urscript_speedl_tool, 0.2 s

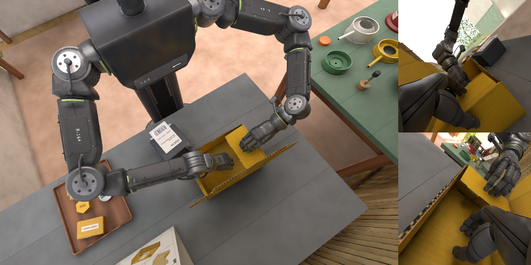R 37 785 192, 0 100 0, 94 0 34, 28, tips 12 19 104, 18 60 105, 3 60 105, -11 64 103, -23 62 92. L 146 724 258, -29 94 -18, 82 34 46, 52, tips 13 -12 107, 17 -76 107, 3 -79 105, -10 -81 102, -23 -81 89. Base. Camera 800, -5 92 38, 100 6 0

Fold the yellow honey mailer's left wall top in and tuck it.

speedl(in_tool([0.002, 0.001, 0.001, 0.00, 0.00, 0.00]), a=5) # right
rq_move(164) # right
set_thumb([0.000, 0.000, 0.000]) # right
set_index([0.000, 0.000, 0.000]) # right
set_middle([0.000, 0.000, 0.000]) # right
set_ring([-0.001, -0.006, -0.002]) # right
set_little([0.000, 0.000, 0.000]) # right
speedl(in_tool([0.005, 0.000, 0.035, -0.29, -0.15, 0.01]), a=5) # left
rq_move(197) # left
set_thumb([0.001, -0.052, -0.016]) # left
set_index([0.003, 0.033, -0.002]) # left
set_middle([0.000, 0.020, 0.000]) # left
set_ring([0.000, 0.005, 0.000]) # left
set_little([-0.002, 0.006, 0.003]) # left
set_base([0.000, 0.000, 0.00])
